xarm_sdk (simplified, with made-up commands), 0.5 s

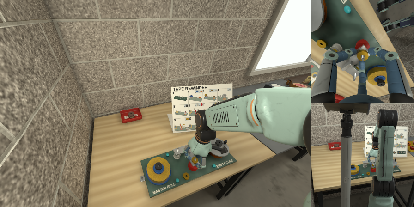R 365 -3 71, -1 0 -100, -60 80 0, 34, tips 0 -25 146, 22 12 147, -22 13 147. Base. Camera 65 205 619, 81 -5 -58, -6 -100 0
arm.set_servo_cartesian([365.1, -2.6, 70.9, 179.8, -0.4, -143.2])
arm.set_gripper_position(204)
arm.move_thumb(0.0, -24.8, 146.1)
arm.move_index(22.0, 12.4, 146.6)
arm.move_middle(-21.7, 12.7, 146.7)
base.move(0.0, 0.0, 0.0)

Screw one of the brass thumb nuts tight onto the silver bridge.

arm.set_servo_cartesian([365.2, -2.5, 70.9, 179.8, -0.4, -159.0])
arm.set_gripper_position(72)
arm.move_thumb(0.0, -16.0, 145.5)
arm.move_index(15.0, 9.1, 145.0)
arm.move_middle(-14.3, 8.3, 145.3)
